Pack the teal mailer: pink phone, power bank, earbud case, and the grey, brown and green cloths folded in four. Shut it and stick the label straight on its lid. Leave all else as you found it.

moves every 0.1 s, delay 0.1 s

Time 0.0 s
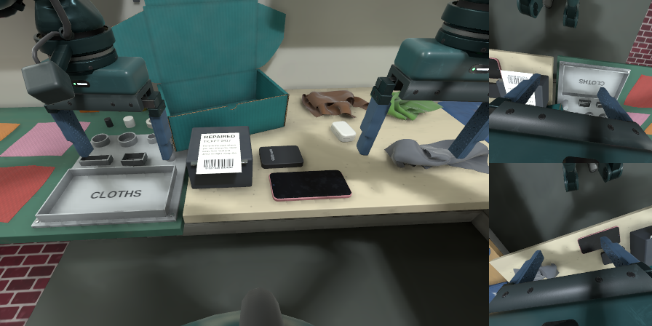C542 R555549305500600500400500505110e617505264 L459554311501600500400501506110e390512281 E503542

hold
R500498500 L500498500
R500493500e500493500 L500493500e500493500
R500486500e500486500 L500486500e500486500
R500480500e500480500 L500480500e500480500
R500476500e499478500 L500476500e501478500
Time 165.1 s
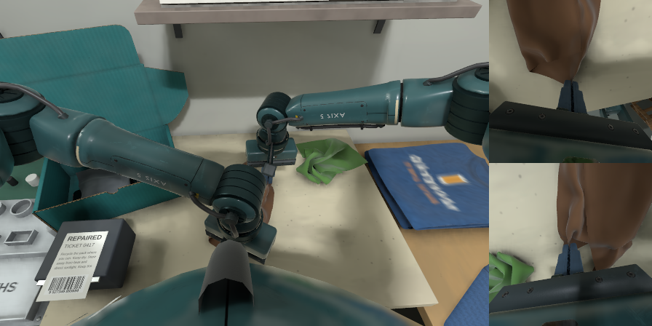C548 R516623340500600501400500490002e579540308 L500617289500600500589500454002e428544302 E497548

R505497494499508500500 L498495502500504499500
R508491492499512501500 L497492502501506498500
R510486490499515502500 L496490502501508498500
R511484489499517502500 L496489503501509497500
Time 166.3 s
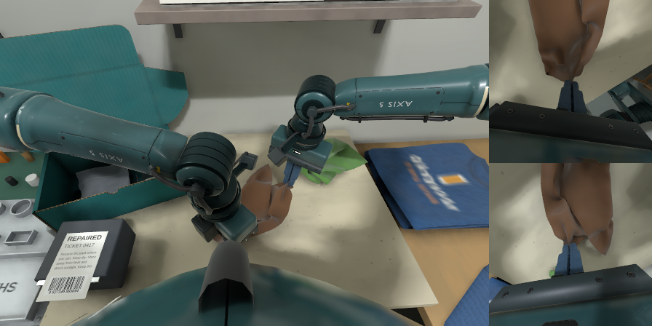C548 R528606326493600499416495555002e599532299 L495604292511599501566494426002e415536299 E497548

R512484483497517503500 L497485501502510497500
R512483482497517503500 L497485500502510497500
R512483481497517503500e521492483 L497484499502511497500
R512483481497517504500e521491481 L497484498502511497500
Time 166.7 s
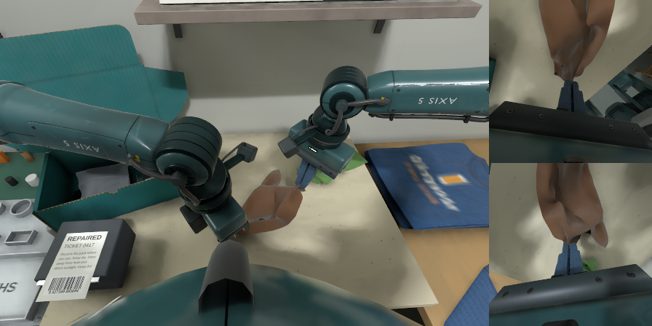C548 R532600320488599498430493571002e606530294 L494598292515599502556493417002e412533297 E497548

R512483481497517504500 L497484499502511498500
R512483482497516504500 L497484499501511498500
R512483482497516503500 L498484499501511497500
R512482481497516503500 L497484498502511497500
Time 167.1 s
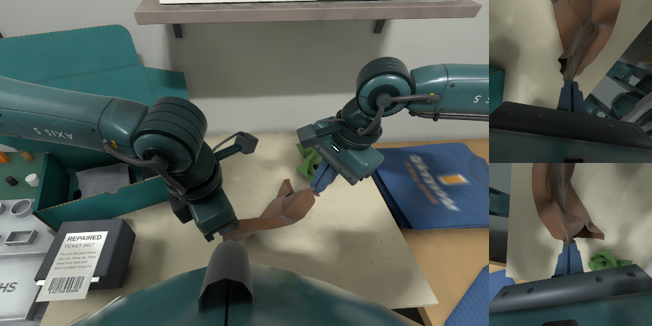C548 R538592311481598498453493588002e616527283 L492591291520598502540494409002e407530295 E497548

R511481481497516503500 L497482498502510497500
R510480482497514503500 L498480497502510498500
R508478482497513502500 L499479497502509498500e495487495
R507476482497511501500 L499477496502509499500
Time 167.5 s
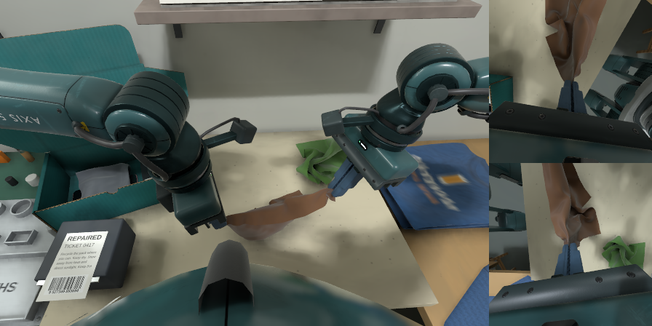C548 R542583304477597498473495596002e623526274 L492582290523597502526496404002e404526292 E497548

R506474482498510501500 L499475495501508499500
R505473481498508500500 L499473494501508500500
R505472481498507500500 L500472494501507500500
R504471482498507500500 L500471494502507500500
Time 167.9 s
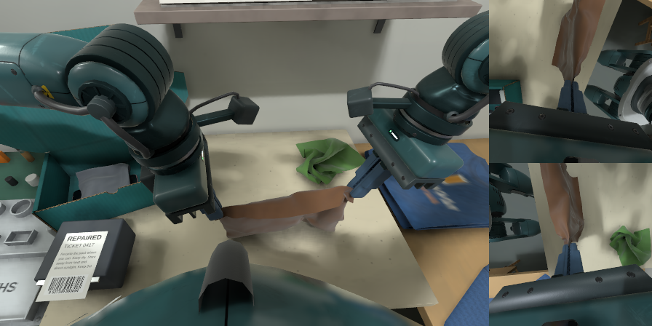C548 R544572296476597499485498599002e627523268 L491571288524597501515498401002e403520291 E497548

R504472483498507500500 L500472494502507501500
R503477485498506500500 L500477495501506501500
R502484489498504500500 L500483497501504500500
R501491495 L500491499
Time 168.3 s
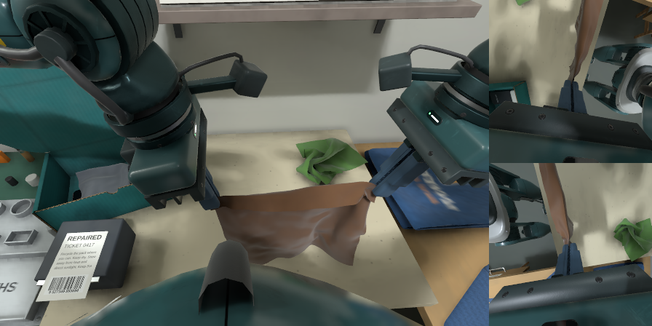C548 R546563290476597499493500600002e628522265 L491562286524597502507500400002e403516290 E497548

Re500495498 L500497500500501500500
R500500500
hold
hold
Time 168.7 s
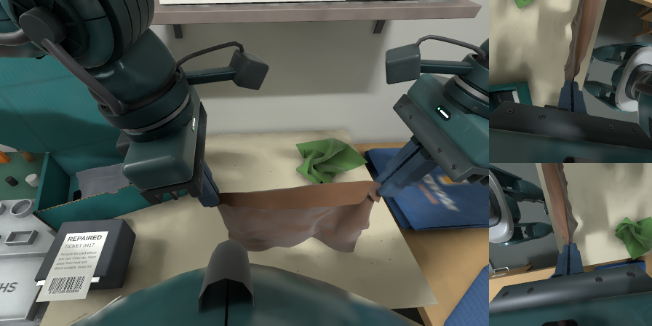C548 R546561289476597498494501600002e628520264 L491561286524597501506500400002e403515290 E497548

hold
hold
hold
hold
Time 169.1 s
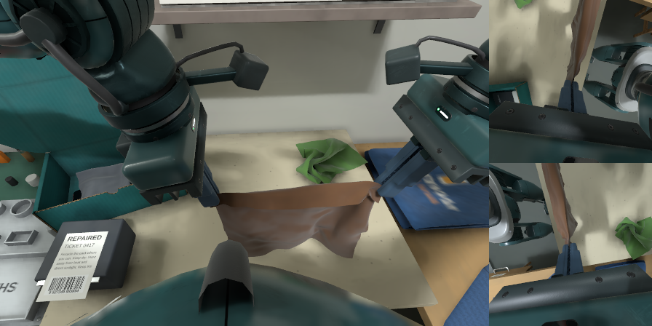C548 R546561289476597498494500600002e628520264 L491561286524597501506500400002e403515290 E497548

hold
hold
hold
hold
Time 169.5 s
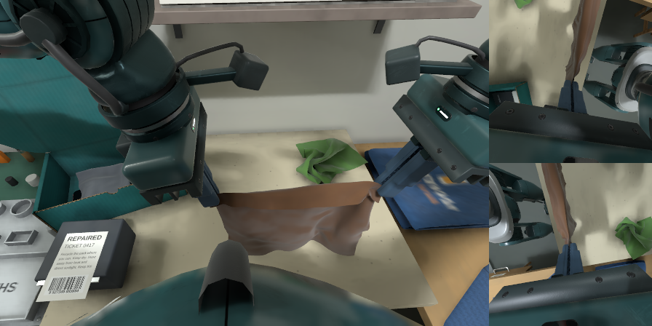C548 R546561289476597498494500600002e628520264 L491561286524597501506500400002e403515290 E497548

hold
hold
hold
hold
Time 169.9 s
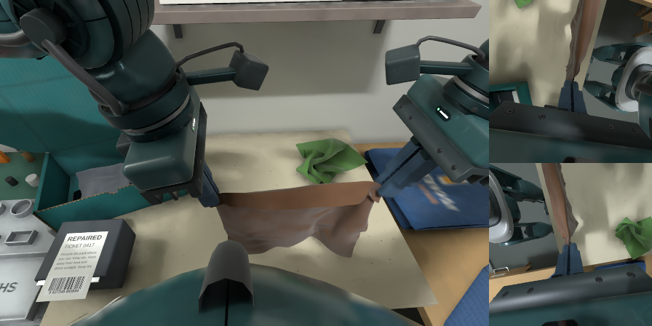C548 R546561289476597498494500600002e628520264 L491561286524597501506500400002e403515290 E497548

hold
hold
hold
hold
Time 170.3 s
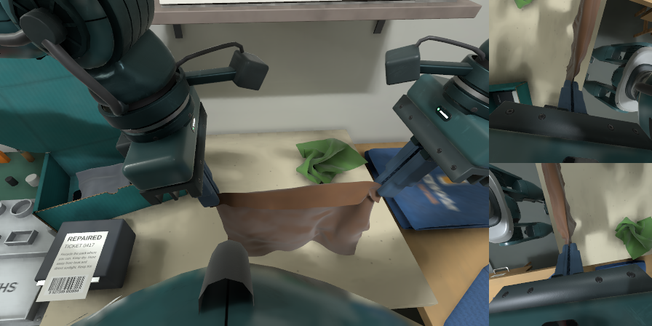C548 R546561289476597498494500600002e628520264 L491561286524597501506500400002e403515290 E497548

hold
hold
hold
hold
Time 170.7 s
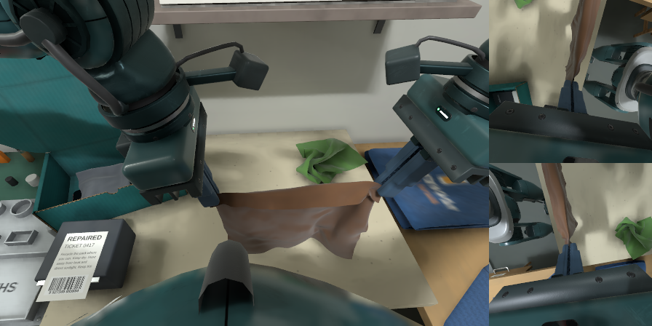C548 R546561289476597498494500600002e628520264 L491561286524597501506500400002e403515290 E497548

hold
hold
hold
hold
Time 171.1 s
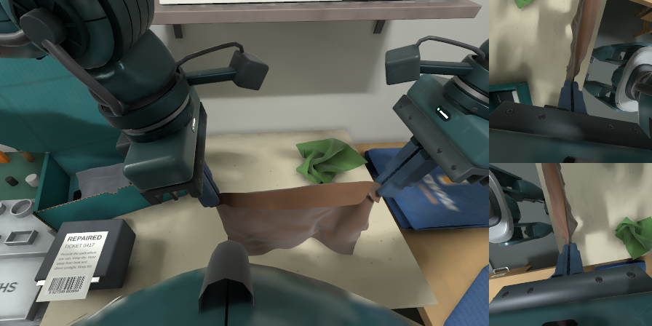C548 R546561289476597498494500600002e628520264 L491561286524597501506500400002e403515290 E497548

hold
hold
hold
hold
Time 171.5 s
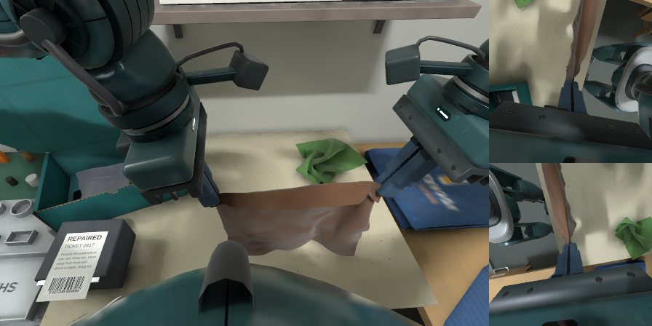C548 R546561289476597498494500600002e628520264 L491561286524597501506500400002e403515290 E497548

hold
hold
hold
hold
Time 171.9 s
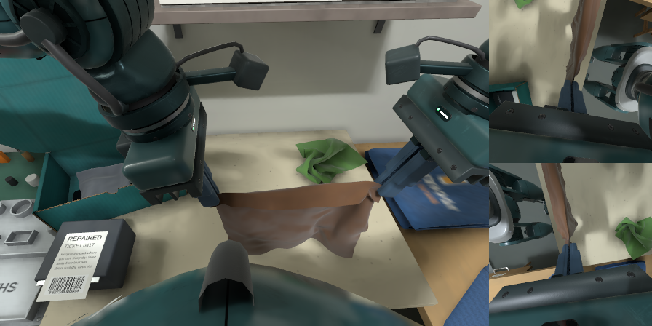C548 R546561289476597498494500600002e628520264 L491561286524597501506500400002e403515290 E497548

hold
hold
hold
hold
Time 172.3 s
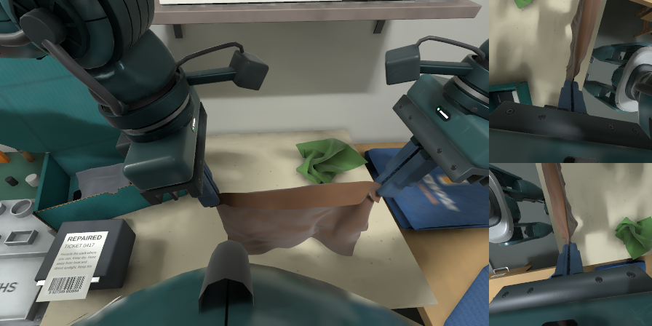C548 R546561289476597498494500600002e628520264 L491561286524597501506500400002e403515290 E497548

hold
hold
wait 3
R501500500 L499500500
R502500500 L498500500
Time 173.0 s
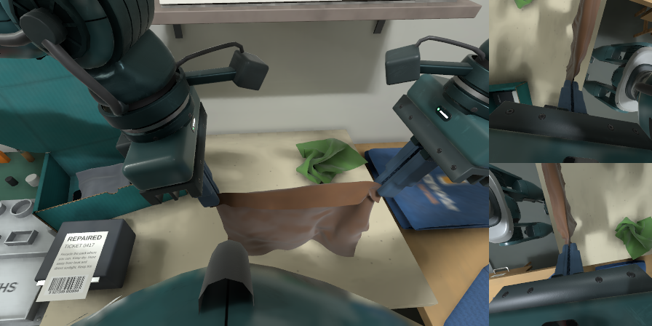C548 R546561289476597498494500600002e628520264 L491561286524597501506500400002e403515290 E497548

R502499500 L497500499
R502499500 L497500499
R503499500 L497501500
R503500500 L497501500
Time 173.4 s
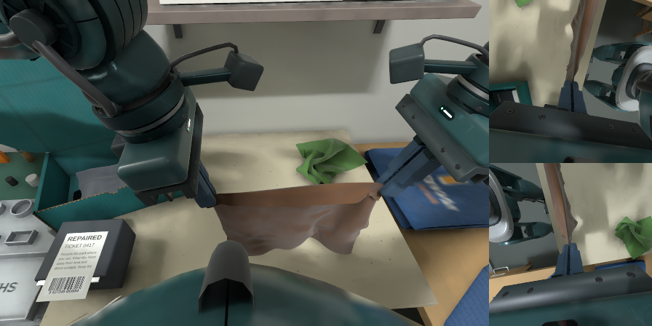C548 R547561289476597498494500600002e628521263 L490561286524597501506500400002e402516289 E497548

R499500500 L500500500
hold
hold
R501500500
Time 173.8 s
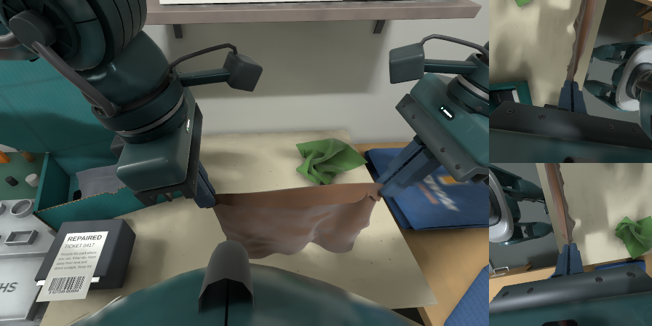C548 R546561289476597498494501600002e628521263 L490561286524597501506500400002e402516289 E497548

hold
hold
hold
hold
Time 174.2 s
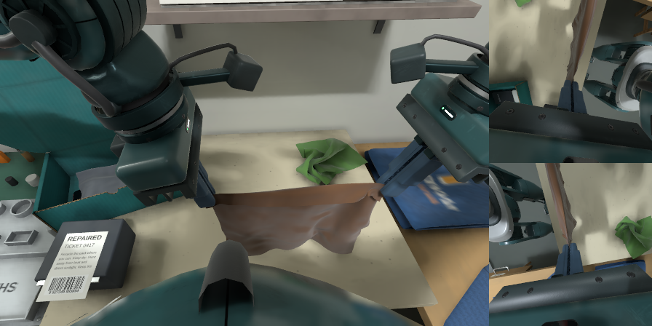C548 R547561289476597498494500600002e628521263 L490561286524597501506500400002e402516289 E497548

hold
hold
hold
hold
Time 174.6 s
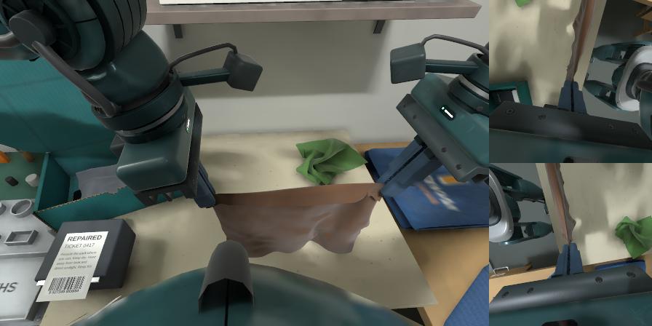C548 R547561289476597498494500600002e628521263 L490561286524597501506500400002e402516289 E497548

hold
hold
hold
hold
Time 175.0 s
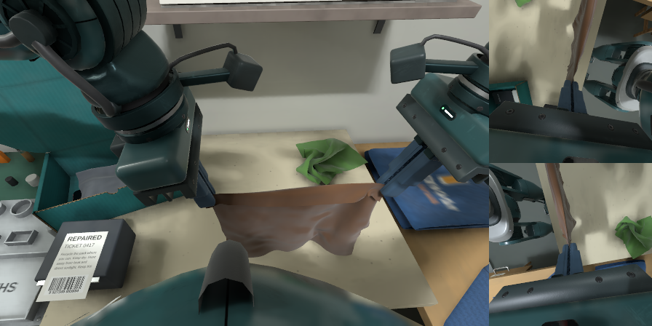C548 R547561289476597498494500600002e628521263 L490561286524597501506500400002e402516289 E497548

hold
hold
hold
hold
hold
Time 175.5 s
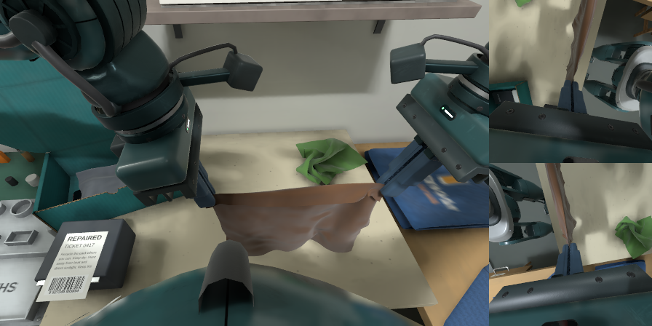C548 R547561289476597498494500600002e628521263 L490561286524597501506500400002e402516289 E497548

hold
hold
hold
hold
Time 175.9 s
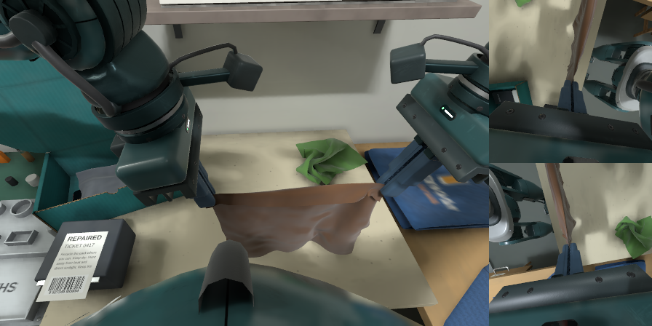C548 R547561289476597498494500600002e628521263 L490561286524597501506500400002e402516289 E497548

hold
R500503499 L501502499
R500506498 L501505499
R500509498501501500500 L501510498
R499511499 L501512499
R499512502 L500513502
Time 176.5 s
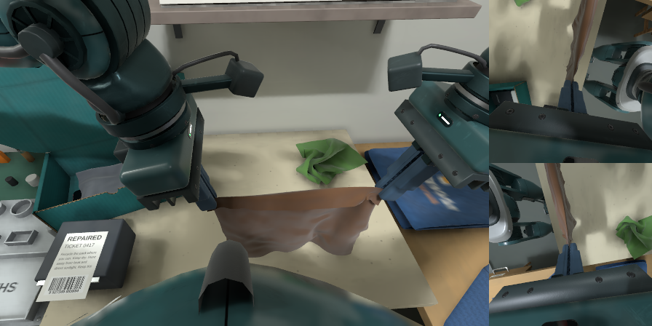C548 R547564289476597499495500600002e629522262 L490564285524597501506500400002e403517290 E497548

R499511506 L500511507
R499510510 L499510510
R499509513 L499509512
R500509513 L499510513
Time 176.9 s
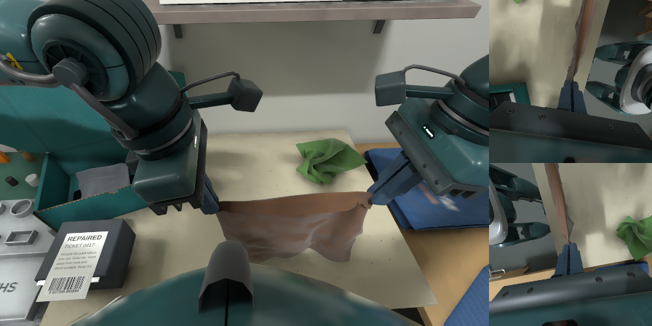C548 R546568292476597499495500600002e628523264 L490568288524597501506500400002e402520291 E497548

R500510513 L499510514
R499510513 L499510513
R499511513 L499511513
R499511514 L499511513
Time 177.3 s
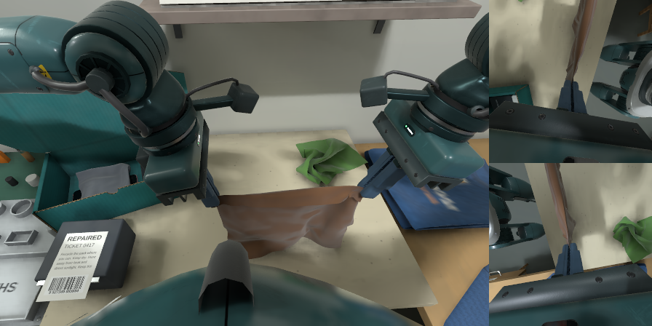C548 R546572296476597499494500600002e627524266 L490572293524597501506500400002e402523291 E497548

R500512514 L499512513
R499512514 L499513514
R499513513 L499513514
R499513513 L499513514
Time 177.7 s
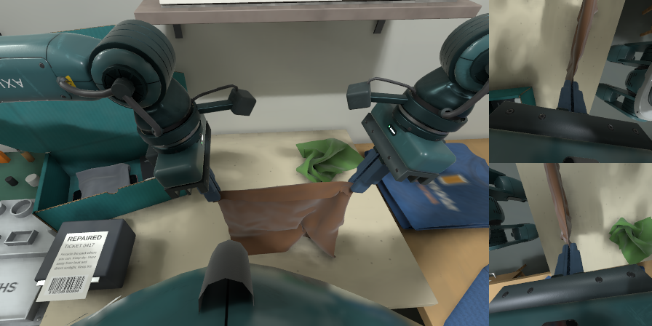C548 R546578303476597499495500600002e626525270 L490578299524597501506500400002e402527291 E497548

R500513514 L499513513
R500513514e496500507 L499513513
R499513514 L499513513
R499513514 L499513514
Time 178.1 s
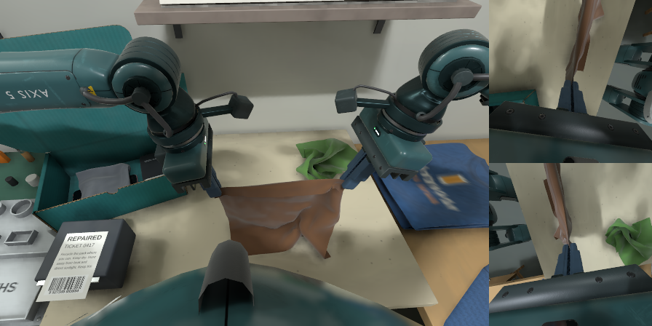C548 R545584308476597499494500600002e624526273 L489583305524597501506500400002e402531292 E497548

R499513514 L500513514
R500513514 L500513513
R499513513 L499513513
R499513513 L499513513
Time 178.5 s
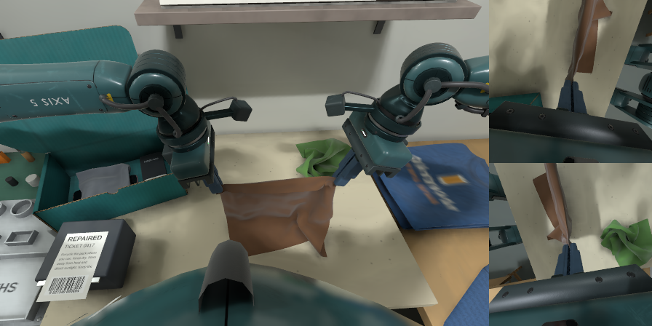C548 R545589314476597499495500600002e622528277 L489589311524597501506500400002e403534293 E497548

R499513514 L499513514
R500513514 L499513514
R499512513 L499512513
R499509510 L499509510
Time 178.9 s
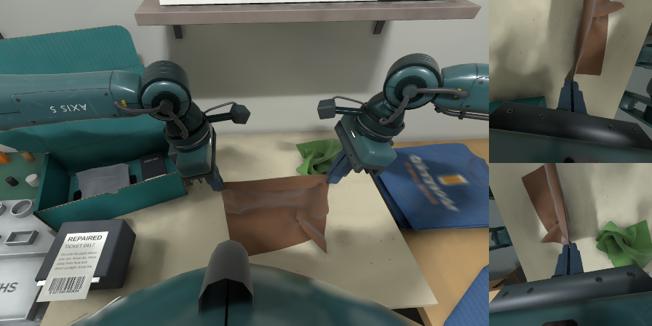C548 R545594320476597499494500600002e620530280 L489594316524597501506500400002e404537293 E497548

R500507507 L499507507
hold
L500501501
hold
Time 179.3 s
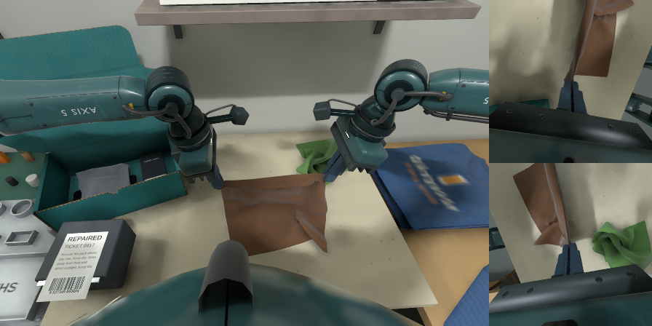C548 R545597322476597499494500600002e619530281 L488597319524597502506500400002e404538293 E497548

hold
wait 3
R500497497499500500500 L500497497499500500500
R500493493498500500500 L501493493498500500500e499493500
R500486486496500500500e502492496 L501486486496500499500
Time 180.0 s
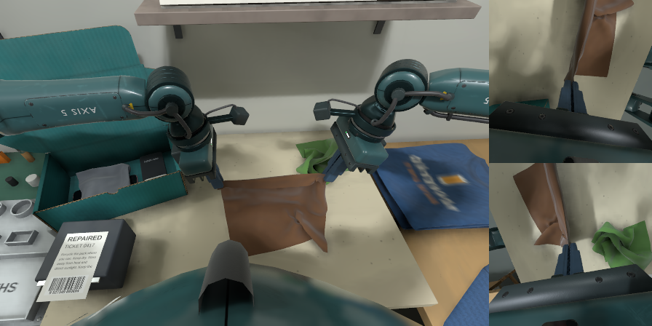C548 R545596321476597498494500600002e619530280 L488596318524597501506499400002e404537293 E497548

R501481481494500500500 L501481481494500499500
R501477478493500500500 L501477478494500500500
R501476476493500499500 L502477477493500500500
R501476476493500499500 L502476477493500500500
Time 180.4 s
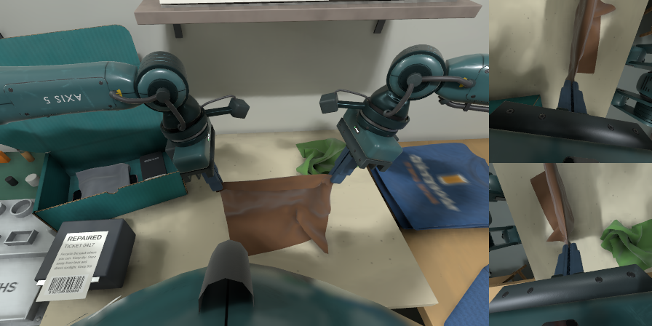C548 R545588314476597491495508600002e621526278 L489588310525597494506492400002e403532293 E497548

R501477476493499500500 L501476476493500499500
R501478476492499500500 L501477475492500499500
R501479475491500499500 L502479475491500499500
R501480474490500499500 L502481475491500500500
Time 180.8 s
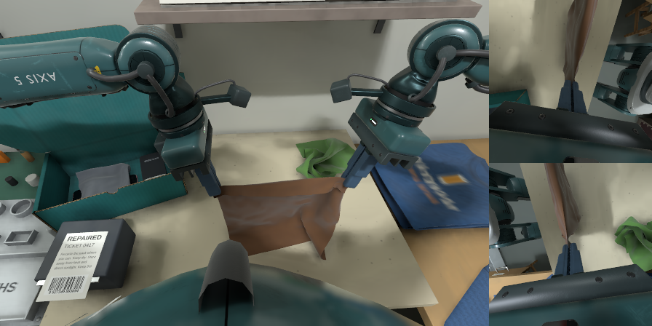C548 R546578304477595481494518598002e622524275 L490578300526595484506481402002e402529292 E497548

R501482474490500500500 L502482475490500500500
R501483474489500500500 L502484474489500499500
R502485473487500499500 L502485473488500499500
R502486473487500499500e501495497 L501486473487500499500
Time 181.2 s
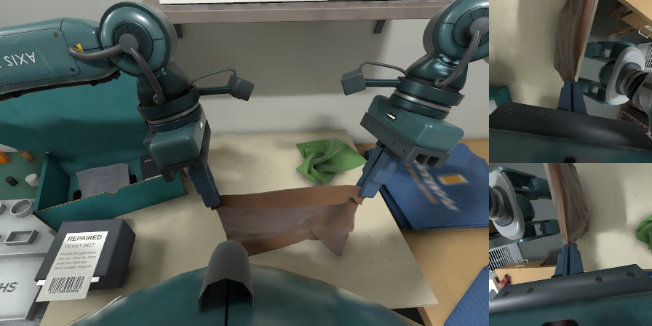C548 R546570293478592467495533594002e623523273 L490571289527592470506467406002e402528292 E497548

R502486473487499499500 L502486473487500499500
R501487473488500500500 L502488473487501499500
R501489475488500500500 L502490474488501500500
R502492477489500499500 L501492476490500500500
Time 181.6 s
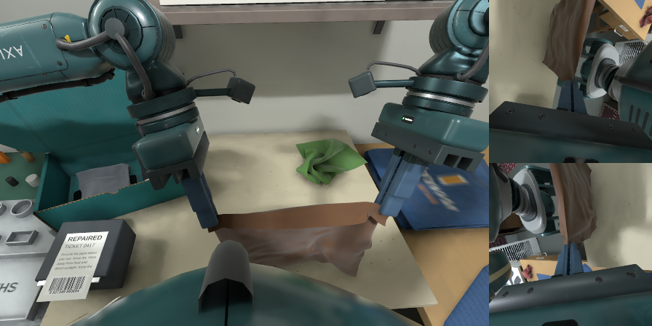C548 R547565282478585451495549587002e624523272 L491565278527584454505451413002e402530292 E497548

R502495478491500499500 L501494478491500499500e499501499
R501497480492500500500 L501496480492500499500
R501499481493500500500 L501499482493500500500
R501500482494500500500 L501501483494500500500
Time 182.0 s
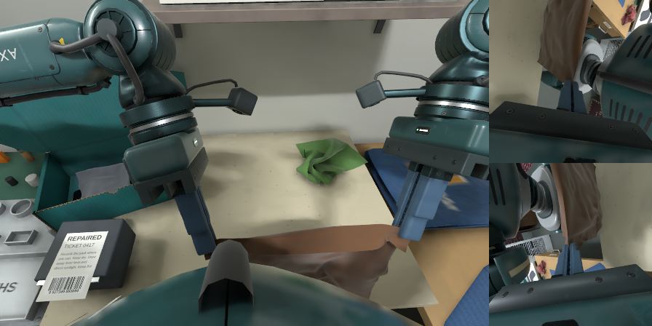C548 R547563273479578441495560580002e625524270 L491563269528578444505441420002e402530292 E497548

R501502483495500499500 L501502483494500499500
R501502484495500500500 L501502483495500499500
R501503484495500500500 L501503484495500500500
R501505486495500500500e502501496 L501505486496500500500
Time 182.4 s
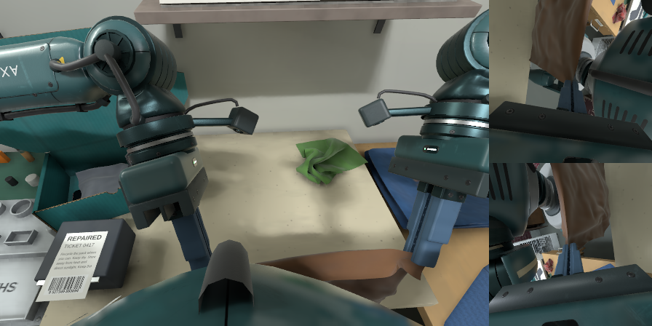C548 R548563266479573435496565575002e627525268 L492564262528573438504435424002e402533292 E497548

R500508488496500500500 L501508488496500500500
R500512492497500500500 L500512491
R501516494 L500515494498500500500
R501519497 L501518497
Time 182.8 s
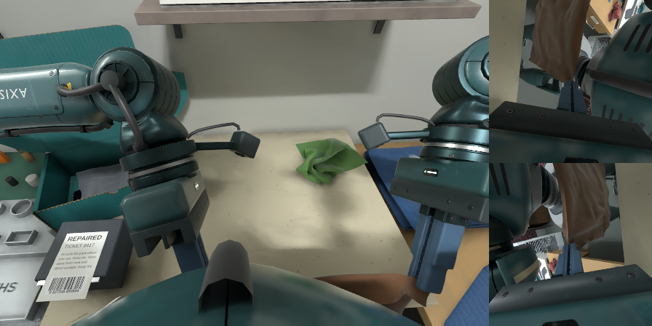C548 R548567261479570432496569572002e627526267 L492567258528570435504431428002e402535292 E497548

R500521498 L500521498
R500522499 L500523499
R500523500 L500523500
R500523500 L500523500
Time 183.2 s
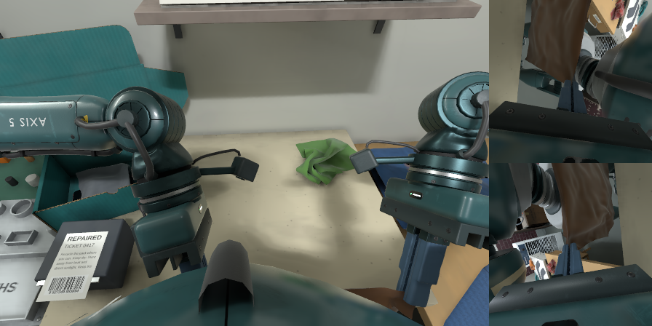C548 R548576260479570431496570572002e627530268 L492576257528570434504430428002e402542292 E497548

R500523500 L500523500
R500523500 L500523500
R500523500 L500523500e500508499
R500522500e497502505 L500522500
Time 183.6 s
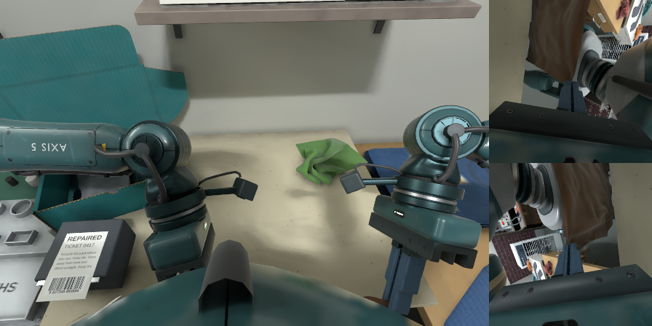C548 R548586260479570431495570572002e627533269 L492586257528570434504430428002e402546291 E497548

R500521500e496501506 L500520500
R500516500e496503505 L500515500
R500510500e499506502 L500511500
R500504500500500500500e499503501 L500505500
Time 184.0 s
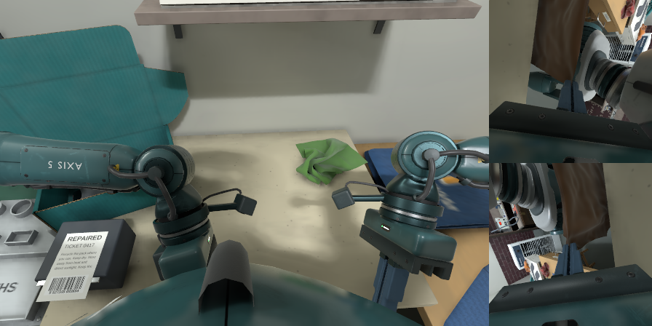C548 R548594260480570431496570572002e626534271 L492594257528570434504431428002e402549290 E497548

hold
hold
hold
hold
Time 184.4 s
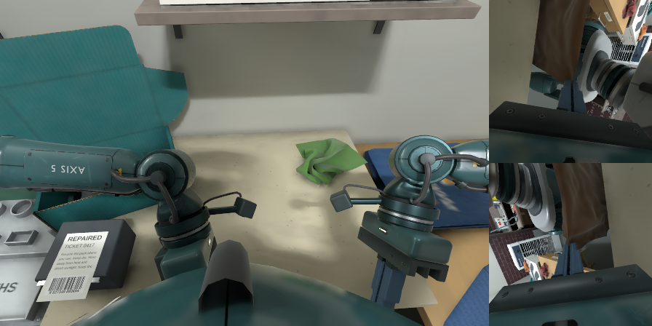C548 R548595260480570431496570572002e626535271 L492595257528570434504431428002e402550290 E497548

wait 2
R500502503 L500501503
R500504507501500500500 L499503506501500500500
R499506511503500500500 L499506510502500500500
R499508514504500500500 L499509514503500500500
